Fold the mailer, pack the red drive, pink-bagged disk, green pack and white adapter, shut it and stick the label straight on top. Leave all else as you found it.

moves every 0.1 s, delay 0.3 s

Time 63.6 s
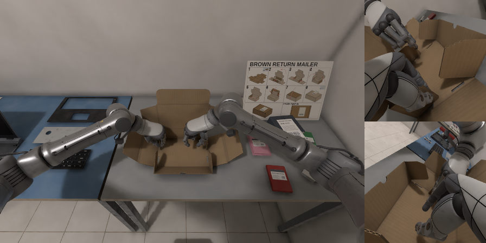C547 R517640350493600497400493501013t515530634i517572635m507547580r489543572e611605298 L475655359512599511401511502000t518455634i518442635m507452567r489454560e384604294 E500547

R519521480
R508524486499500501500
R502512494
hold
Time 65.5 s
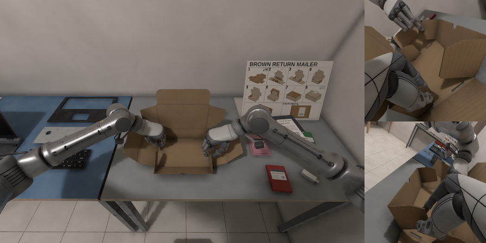C547 R529645340483598492402483502005t516534634i517564636m507547580r489543572e623607284 L475655359512599511401511502000t518455634i518442635m507452567r489454560e384604295 E500547

Rt501504500i501495499
Rt501505500
Rt501506500
Rt500504499i500496499
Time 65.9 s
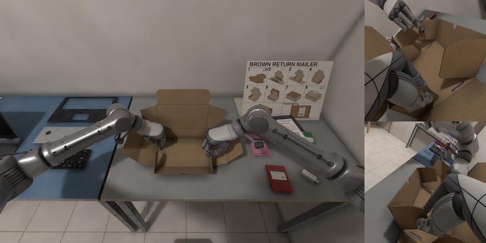C547 R529645340483598492402483502000t516538635i518557636m507547580r489543572e623607284 L475655359512599511401511502000t518455634i518442635m507452567r489454560e384604295 E500547

Rt501510496i502488496m500500497r500500497
Rt501515493i503481492
R500500500t501517493i503481492m500500496r500500497
R501503505500500502500t502518494i502482492m500500497r500500497
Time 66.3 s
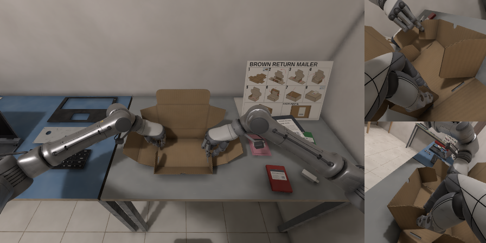C547 R529645340483598492402483502000t517540634i518556636m507547580r489543571e623607284 L475655359512599511401511502000t518455634i518442635m507452567r489454560e384604295 E500547

R501506512500500503500t501517494m500500497r500500497
R502509515500500503500t502517494m500500497r500500497
R501511514500500503500t502517494m500500497r500500497
R501512513500501504500t502517494m500500497r500501497
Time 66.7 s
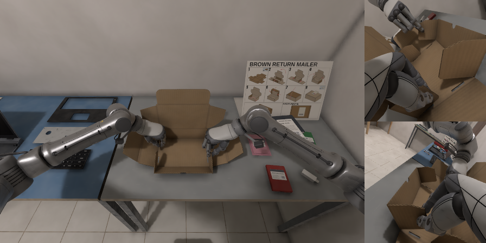C547 R529646343480598492402480502000t517541634i519554635m507547575r489543567e622607285 L475655359512599511401511502000t518455634i518442635m507452567r489454560e384604295 E500547

R501514512500501504500t502517494m500500497r500501497
R502516511501500503500t501517494m500500497
R502515509501500503500t501517494m500500497r500501498 Lt503484494i503518492
R501510505t501516494m500501498
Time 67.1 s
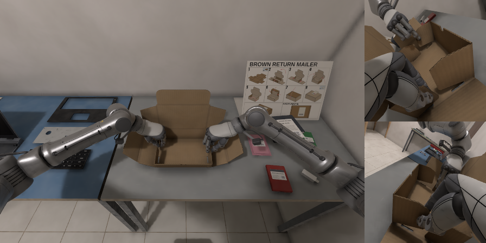C547 R529651349475596492403475503000t517541634i518555635m507547571r489544563e619610286 L475655359512599511401511502000t518455634i518442635m507452567r489454560e384604295 E500547

Rt501516494m500501498r500501499
R500502499t501516494r500502499
Rt501516494 Li498519491
Rt501516494 L500503499
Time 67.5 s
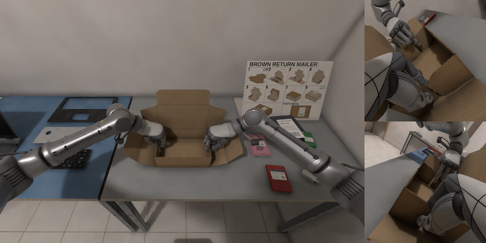C547 R530654352472596492404472502000t517541634i518555635m507548568r489545561e617611286 L475655359512599511401511502000t518456634i524442636m507452567r489454560e384604295 E500547

Rt501516494 L500500500t504484494
Rt501516494 L500498502500500500500t505484494i503517492
Rt501516494 L500498502t505483494
Rt501516494 Lt505483494
Rt501516494 Lt505484494i502518492
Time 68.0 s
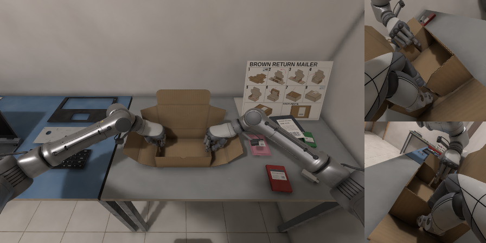C547 R530654352472596492404472503000t517541634i518555635m507548568r489547560e617611286 L475655359512599511401511502000t518456634i518442635m507452567r489454560e384604295 E500547

Rt501516494 Lt505484494
Rt501519493i504478490 Lt505484494
R500503499t502522491i505475488 Lt505484494
R500505499t502522491 Lt505484494
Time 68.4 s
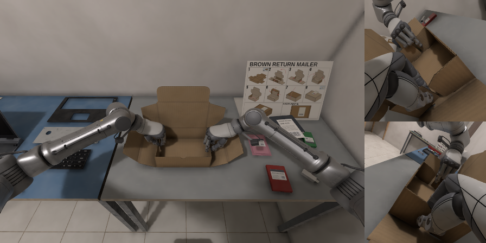C547 R530654352472596492404472503000t517542634i518555635m507548567r489547560e617611286 L475654359512599511401511502000t518455634i518442635m507452567r489454560e384604295 E500547

Rt502522491i505474487 Lt504484494
R500506499t502522491i505475488 Lt504484494
Rt502522491 Lt504484494
Rt502522491 Lt505484494
Rt502522491 Lt505484494
Rt502522491 Lt505484494
Rt501522491 Lt505484494
R500505499497500500500t501522491 Lt505484494
R500506499495500500500t501522491 Lt505484494
Rt501522491i505474487 Lt504484494
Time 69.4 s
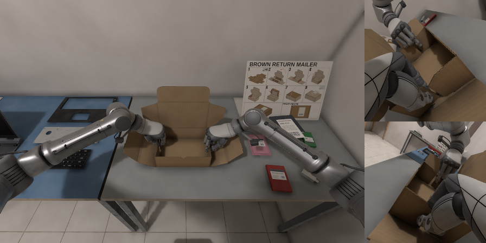C547 R530655352472596493404473502000t517542633i518555635m507548567r489547560e617611287 L475654360512599511401511502000t518455634i518442635m507452567r489454560e384604296 E500547

Rt502523490i505475488 Lt504484494
Rt502523490 Lt504484494
R502506499t502523490 Lt504484494
Rt502523491 Lt504484494
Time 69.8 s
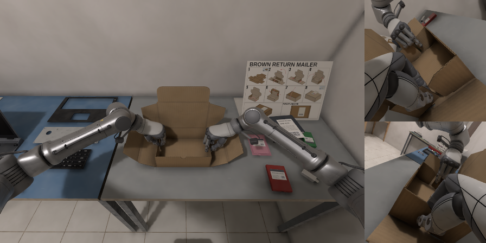C547 R530655352473596490404473503000t517542633i518555635m507548567r489547560e616611288 L475654360512599511401511502000t518455634i518442635m507452567r489454560e384604296 E500547

Rt502523491 Lt504484494
Rt502523491 Lt503488496i502514495
Rt502523490 L501500500t501496499i501505499
Rt502523490 L502500500t500501500i500500499
Rt502523490 Li500499500
Rt502523491 Lt500501500
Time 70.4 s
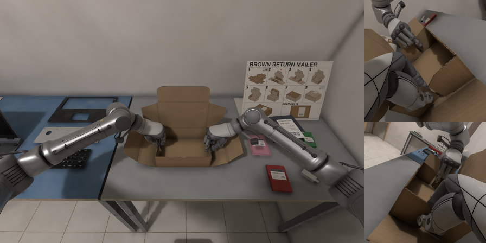C547 R530655352473596490404473503000t517542634i518555635m507548567r489547560e616611288 L475654360512599511401511502000t518456634i518441635m507452567r489454560e384604296 E500547

R501507499t502523491 Li500499500
Rt502523491 L500498500t500503499i500498499
Rt502523490 L500491499t499508499i499493499m500501503r500501503
Rt502523490 L500482499t498512500i499489500m500501504r500502506
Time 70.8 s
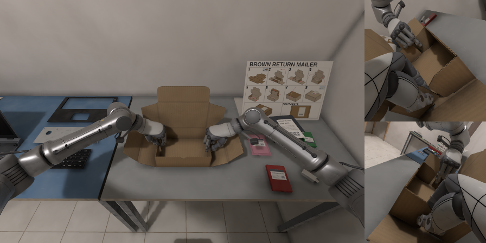C547 R530655352473596490404473503000t517542634i518555635m507548567r489547560e616611288 L476654360512599511401511502000t517457634i518439636m507452567r489454560e384604296 E500547

Rt502523490 L501470500t498513501i499488501m500501509r500503507
Rt502523490 L498463500500500499500t498512501i499488501m499499505r500502507
Rt502523490 L482467497497500497500i500493500m500500503r500500505
Rt502523491 L465475494494500495500m500500502
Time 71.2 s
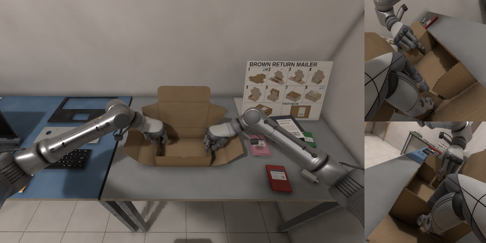C547 R530655352473596490404473503000t517542634i518555635m507548567r489547560e616611288 L476646360512599511401511502011t515469634i517429635m507453572r489456566e383600297 E500547

Rt502522491 L457479493493500494500m500500502r500500502
Rt502523490 L455482493493501494500m500500505
Rt502523490 L453489495495501495500
Rt502523490 L451495498497500495500i499500500
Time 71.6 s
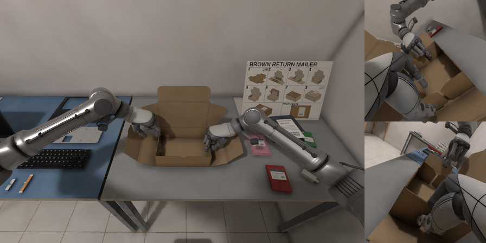C547 R530655352472596490404473503000t517542634i518555635m507548567r489547560e616611288 L464634357518598505402518501022t514476634i517422635m507453576r489456571e373592293 E500547

Rt502523490 L450500500498500495500
Rt502523490 L454502500499500496500
Rt502523491 L472501500499500497500
Rt502523491 L491500500
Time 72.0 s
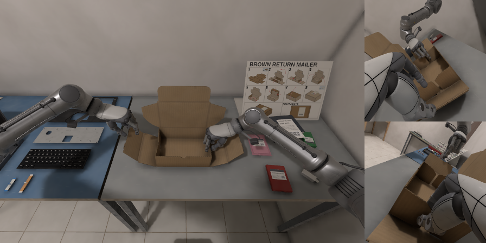C547 R530655352472596490404473503000t517542634i518555635m507548567r489547560e616611288 L443631356526597501403526501023t514476634i516422635m507453580r489457571e364588283 E500547

Rt502523490
Rt502523490 L501500500500500501500
Rt502523490 L499503500
R501506499t502523490 L495516500500500498500
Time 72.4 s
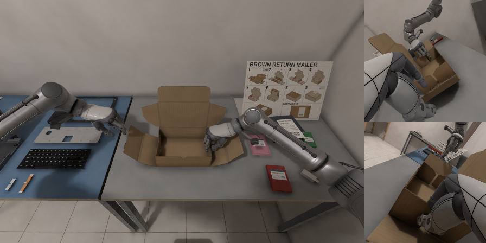C547 R530655352473596490404473503000t517542634i518555635m507548567r489547560e616611288 L436631356529596500404529500023t514476634i516422635m507453580r489457571e363587281 E500547

Rt502523490 L492529500500500495500
Rt502523490 L496530500500500495500
Rt502523490 L504524499500500497500
Rt502523490 L516509499500500498500e507508504
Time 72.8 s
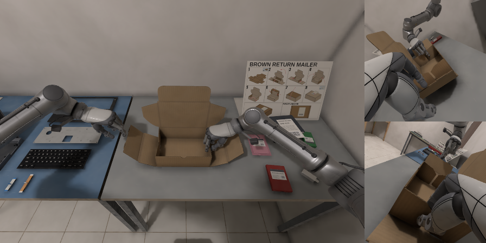C547 R530654352473596490404473503000t517542634i518555635m507548567r489547560e616611288 L433638356532595500405532501023t514476634i516422635m507453580r489457571e364591279 E500547

Rt502523490 L525496499500500497500e506503507
Rt502523490 L529490499500500497500
Rt502523491 L529489500500500496500
Rt502523491 L528488500500500495500
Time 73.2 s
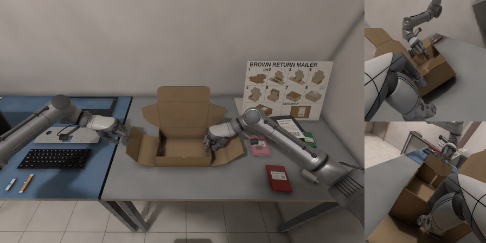C547 R530655352473596490404473503000t517542634i518555635m507548567r489547560e616611288 L439643356537593500407537501022t514476634i516423635m507453580r489457571e367596280 E500547

Rt502523491 L528488500500500494500
Rt502523490 L529491499500500493500
R501507498t502523490 L530494499501500492500
Rt502523490 L530498499500500492500
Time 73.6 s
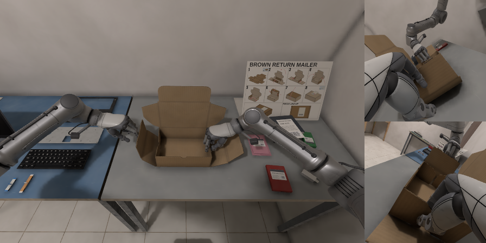C547 R530655352473596490404473503000t517542634i518555635m507548567r489547560e616611288 L452638356543590499410543500023t514476634i516422635m507453580r489457571e370599282 E500547

R501506498t502523490 L530501499500500492500i500500501
Rt502522490 L530504500500500493500e515514506
Rt502523490 L528508500500500495500
Rt502523491 L522516499i500499500
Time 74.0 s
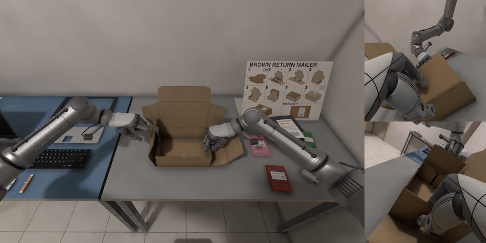C547 R530655352473596490404473503000t517542634i518555635m507548567r489547560e616611288 L465637356554584499416554501022t514476634i516423635m507453580r489457571e376605284 E500547

Rt502523491 L515522499i500498500
Rt502523491 L508516499
Rt502523490 Li500498500
Rt502523490
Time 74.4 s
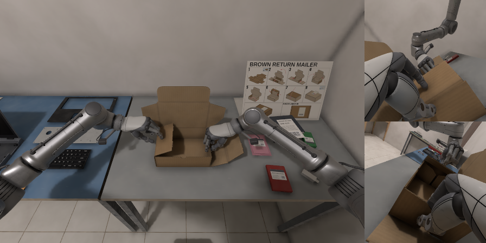C547 R530655352473596490404473503000t517542634i518555635m507548567r489547560e616611288 L475643356558582499418558501022t514476634i516423636m507453580r489457571e381611285 E500547

Rt502523490
Rt502523490 Lt500497500
Rt502523490 L502502500500500505500t501494500i500501500
Rt502523490 L502503500501500510500t502491500
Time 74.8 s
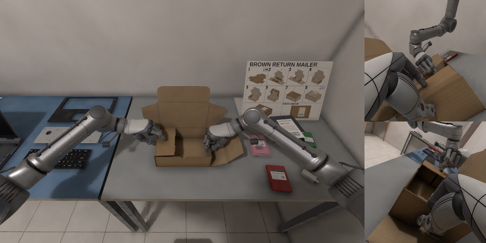C547 R530655352473596490404473503000t517542634i518555635m507548567r489547560e616611288 L475644356558582499418558501023t514476634i516421636m507453580r489457571e382611285 E500547

Rt502523490 L501504499501500511500t500498500
Rt502523490 L501504499500500510500t500494498i501509498m500500499r500500499
Rt502523491 L501504500500500510500t500496498m500500497r500499498
Rt502522491 L500504500500500510500t500496499r500499497
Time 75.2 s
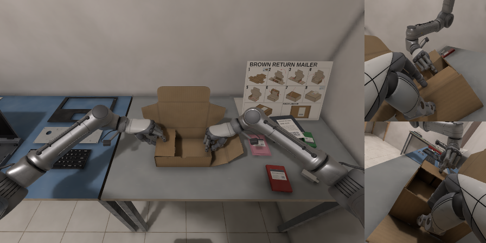C547 R530655352473596490404473503000t517542634i518555635m507548567r489547560e616611288 L475645356549587500413549501018t515471635i516421636m507453580r489457571e381608287 E500547

Rt502522491 L499504499500499510500t499497499m500500497
Rt502523490 L498504499500499509500t499498500
Rt502523490 L498503500500500508500t499499500r500500499
Rt502523490 L498503500500500508500t499499500i500504500
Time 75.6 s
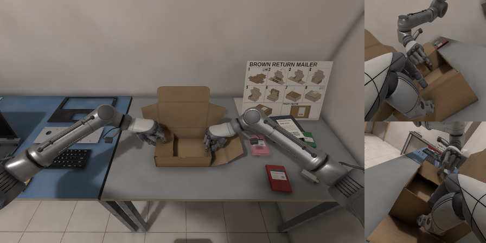C547 R530655352473596490404473503000t517542634i518555635m507548567r489547560e616611288 L475647356536593500407536501013t516468633i517425635m507453577r489456569e380604291 E500547

Rt502522491 L498502500500500507500t499499500e500492507
Rt502522491 L499502499500500505500
Rt502522491 L499502500500500503500t499499499
Rt502522491 Lt499499499
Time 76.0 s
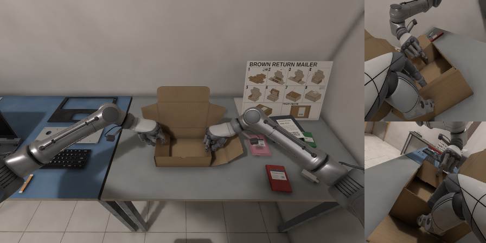C547 R530655352473596490404473503000t517542633i518555635m507548567r489547560e616611288 L474648356525597500403525501011t516467633i517426635m507453576r489456568e380601294 E500547

Rt502522491 Lt499500500
Rt502522491 L500500500t499500500
Rt502522491 Lt500498500i501505499
Rt502522491 Li501506499
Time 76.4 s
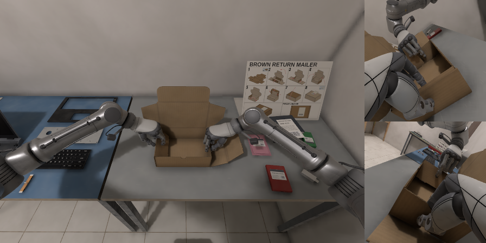C547 R530655352473596490404473503000t517542634i518555635m507548567r489547560e616611288 L473649356523597500403523501011t516466633i516426635m507453576r489456568e380600294 E500547

Rt502522491 Lt500498500
Rt502522491 Lt499499500
Rt502522491 Lt499499500
Rt502522491 L499500499500500501500t499499500
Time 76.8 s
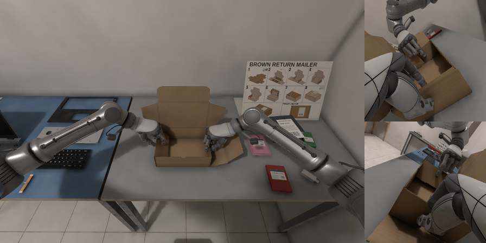C547 R530655352473596490404473503000t517542634i518555635m507548567r489547560e616611288 L474649356523597500403523501008t516464633i517427635m507453576r489456568e380600294 E500547

Rt502522490 L498500499500500502500t499499500
Rt502522490 L498501499t499499500
Rt502522491 Lt499499500i500506500
Rt502523491 Lt499498499i500506499
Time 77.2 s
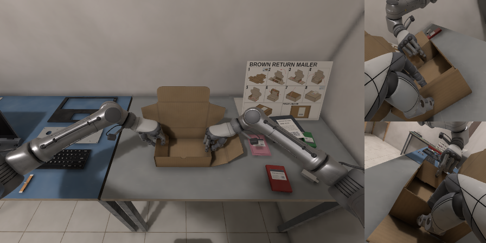C547 R530655352473596490404473503000t517542633i518555635m507548567r489547560e616611288 L473649356522598500402522501007t516464633i517427635m507453576r489456568e380600295 E500547

Rt502523491 Lt500497499i501508499m500500499
Rt502523491 Lt500495499i501509498r500500499
Rt502523491 Lt500495499i502510498m500500498r500500498
Rt502523490 Lt500494498i502511497m500500498r500499497
